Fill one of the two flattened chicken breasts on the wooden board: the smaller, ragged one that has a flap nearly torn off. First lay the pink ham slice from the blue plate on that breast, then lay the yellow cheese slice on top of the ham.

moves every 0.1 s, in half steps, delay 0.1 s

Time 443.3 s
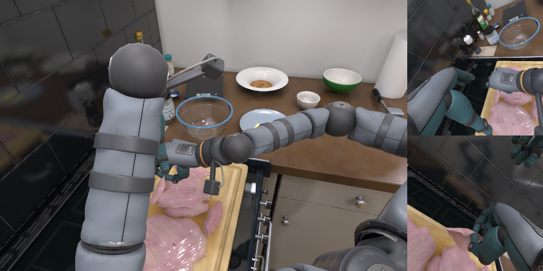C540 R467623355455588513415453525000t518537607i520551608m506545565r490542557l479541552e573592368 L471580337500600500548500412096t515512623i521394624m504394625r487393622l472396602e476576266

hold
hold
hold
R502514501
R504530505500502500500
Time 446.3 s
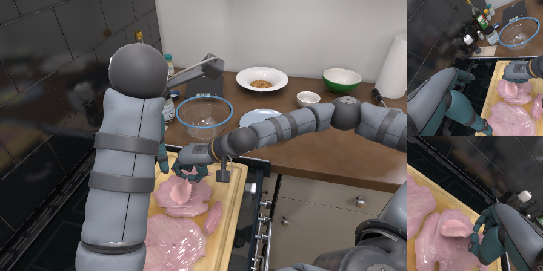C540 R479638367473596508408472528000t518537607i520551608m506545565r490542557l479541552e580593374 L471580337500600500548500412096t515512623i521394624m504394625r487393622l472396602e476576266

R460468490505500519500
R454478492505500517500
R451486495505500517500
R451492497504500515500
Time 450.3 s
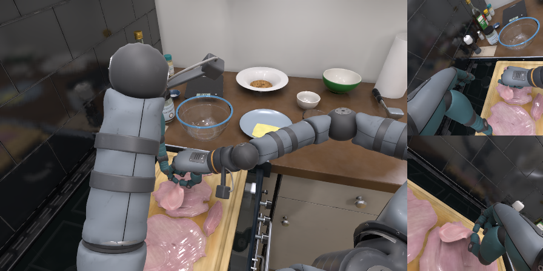C540 R474639364459590512413457526000t518537607i520551608m506545565r490542557l479541552e580600373 L471580337500600500548500412096t515512623i521394624m504394625r487393622l472396602e476576267

R530520519495500483500
R526520513494500479500
R524516510494500479500e495496497
R518514505495500481500e494506493
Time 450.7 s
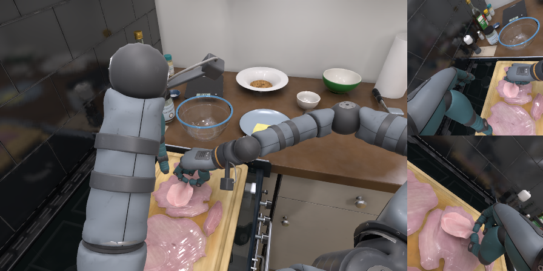C540 R481644368472596509408471528000t518537607i520551608m506545565r490542557l479541552e582597375 L471580337500600500548500412096t515512623i521394624m504394625r487393622l472396602e476576267

R516512504496500485500e494506493
R511506501498500492500
hold
hold
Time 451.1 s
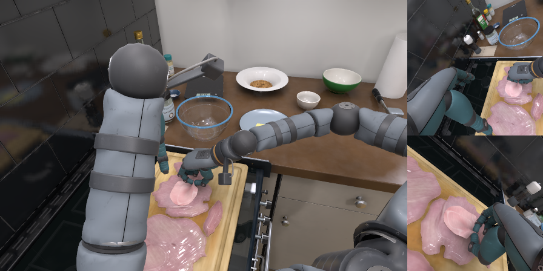C540 R484646369483598505406482528000t518537607i520551608m506545565r490542557l479541552e581598375 L471580337500600500548500412096t515512623i521394624m504394625r487393622l472396602e476576267

R499490498
R495482497501500502500
R495478495501500504500
R494478493
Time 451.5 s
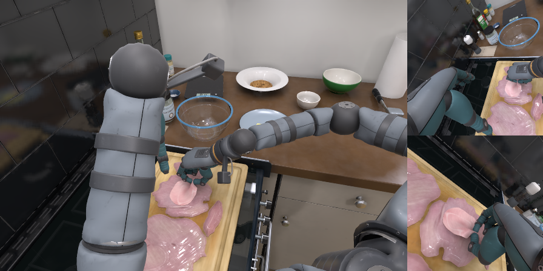C540 R483645369482598505406482528000t518537607i520551608m506545565r490542557l479541552e581597374 L471580337500600500548500412096t515512623i521394624m504394625r487393622l472396602e476576267

R492480488501500502500
R493486483501500502500
R494496479
R498504476
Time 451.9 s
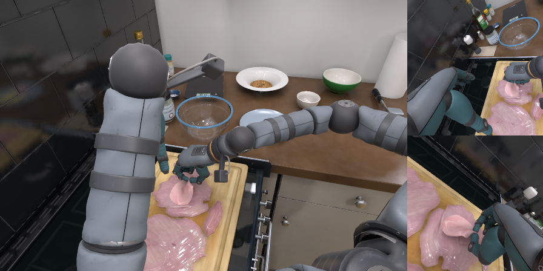C540 R481641367481598506406480528000t518537607i520551608m506545565r490542557l479541552e579595373 L471580337500600500548500412096t515512623i521394624m504394625r487393622l472396602e476576267

R503512481
R506518486499500496500
R508518492
R509516494499500496500
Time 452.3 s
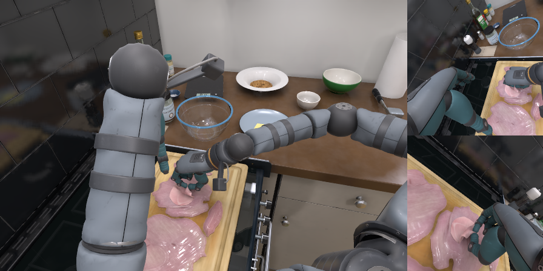C540 R480643363482598505406481528000t518537607i520551608m506545565r490542557l479541552e577596371 L471580337500600500548500412096t515512623i521394624m504394625r487393622l472396602e476576267

hold
hold
hold
hold
R506502507499498498500
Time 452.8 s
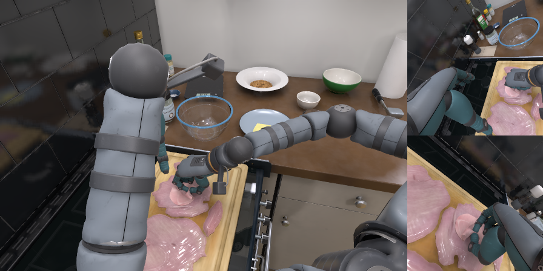C540 R481646362484599505406483528000t518537607i520551608m506545565r490542557l479541552e577597371 L471580337500600500548500412096t515512623i521394624m504394625r487393622l472396602e476576267

R509506512499498496500
R511506516499500496500
R511504516
R511502518
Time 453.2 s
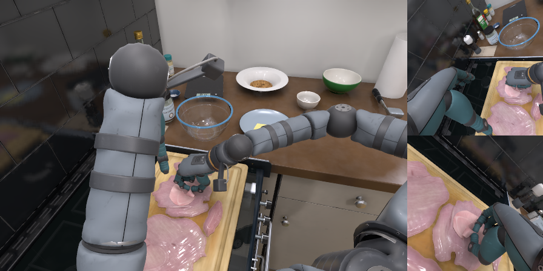C540 R482647364486599504405485528000t518537607i520551608m506545565r490542557l479541552e578597372 L471580337500600500548500412096t515512623i521394624m504394625r487393622l472396602e476576267

R511500518
R511498516
R509498512
R508498506
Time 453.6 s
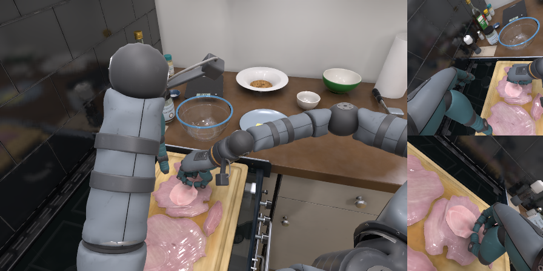C540 R484647368486599504405486528000t518537607i520551608m506545565r490542557l479541552e580597373 L471580337500600500548500412096t515512623i521394624m504394625r487393622l472396602e476576267

hold
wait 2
Rt500503498i500500499m500500502r500500502l500500501
Rt500497499i499507500m500500506r500497503l500500503
Rt500494500i498511500m500498508r500500505l500499503
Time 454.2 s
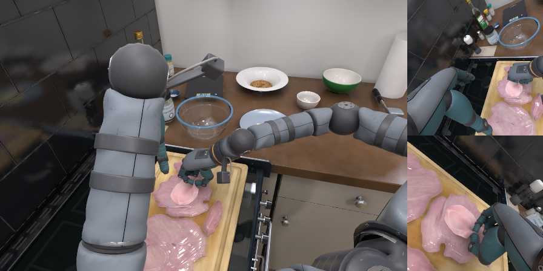C540 R484647369486599504405486528000t518537607i520552608m506544565r490542558l478541553e580597374 L471580337500600500548500412096t515512623i521394624m504394625r487393622l472396602e476576267

Rt500493500i498511500m500498505r500499504l501498506
R504500499m500499503
Rt500498500i500502500m500501502r500500502
Rr500500502
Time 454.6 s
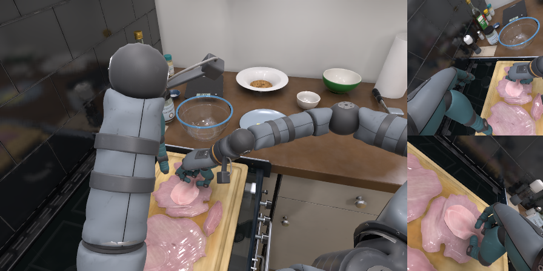C540 R484647369486599504405486528008t517530606i518563608m506543572r490540563l479539558e580597374 L471580337500600500548500412096t515512623i521394624m504394625r487393622l472396602e476576267

Rr500500502
Rr500500502
hold
Rr500500501
hold
R504496499t500497500i499503500
R504480499t499492501i498509500
R504462499t499490500i499511500
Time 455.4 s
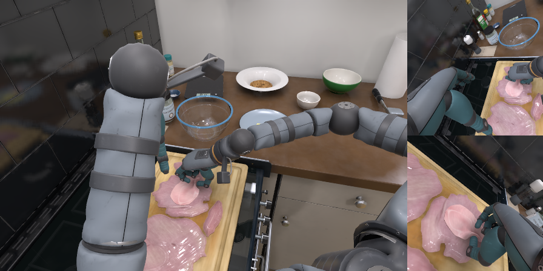C540 R484647369486599504405486528009t517529606i518564608m506544574r490540566l479539560e580597374 L471580337500600500548500412096t515512623i521394624m504394625r487393622l472396602e476576267

R506444500t499491501i499508500
R511432503t500495500
R526428512500506500500t500498500
R541436520498514499500
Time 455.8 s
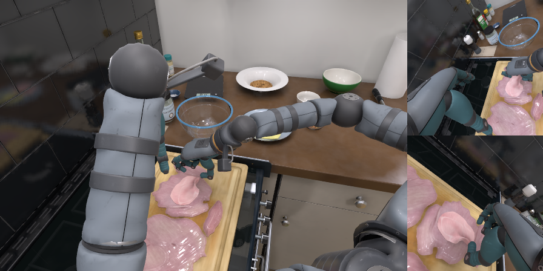C540 R485636370486599504405485528026t517519607i516575608m506544574r490540566l479539560e581591375 L471580337500600500548500412096t515512623i521394624m504394625r487393622l472396602e476576267

R545452521498522499500
R545470521498530499500
R551478527498534499500e520490513
R560482531495536497500
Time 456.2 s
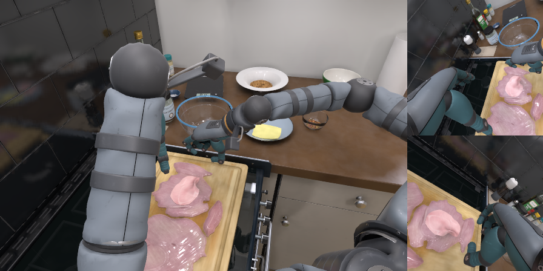C540 R494625374488599505411487543026t517518607i516575608m506544574r490540566l479539560e588584379 L471580337500600500548500412096t515512623i521394624m504394625r487393622l472396602e476576267

R565484534495534497500
R566484536498534499500
R564486538498534499500
R561488539497534497500
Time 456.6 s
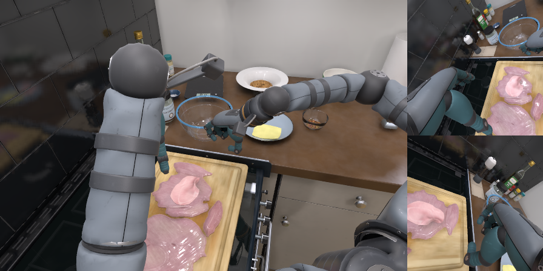C540 R508621382490599505426489566026t517518607i516575608m506544574r490540566l479539560e596581384 L471580337500600500548500412096t515512623i521394624m504394625r487393622l472396602e476576266

R559492542497534497500
R558494544497536497500
R556498547497536497500
R552500548497534497500
